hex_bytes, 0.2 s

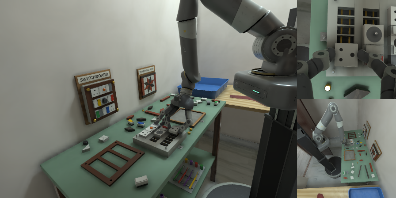R 106 403 687, -37 86 -36, -77 -6 64, 39, tips 0 -33 176, 30 96 176, 0 30 177, -30 95 176. Base. Camera 1291, -2 33 94, 100 8 0

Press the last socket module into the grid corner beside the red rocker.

7F57F4811800800800D79800800800800800800800800800800800800800800800
